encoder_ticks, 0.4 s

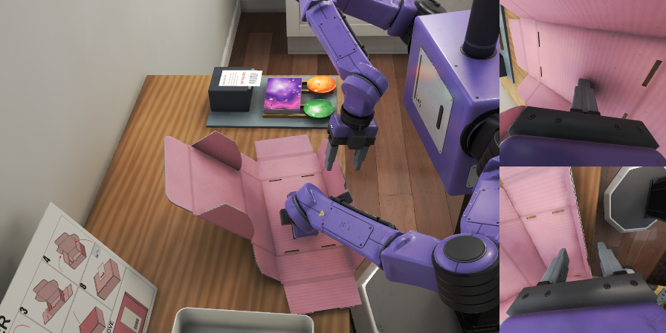R joints 114 17 80 126 -55 -92 42, 317 19 99, 17 0 -99, -98 -3 -17, 56. L joints 102 58 62 119 -56 -49 60, 434 100 17, 2 -58 -81, -1 81 -58, 0. Torso joints 655. Base. Camera 555 937 980, -2 -73 -68, -99 9 -7
3350,2244,2956,3476,1428,1000,2527,56,3212,2710,2752,3400,1412,1493,2729,0,655,0,0,2048

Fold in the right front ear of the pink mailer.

3335,2399,2940,3544,1469,1085,2637,5,3210,2705,2749,3399,1410,1492,2731,0,654,0,0,2048
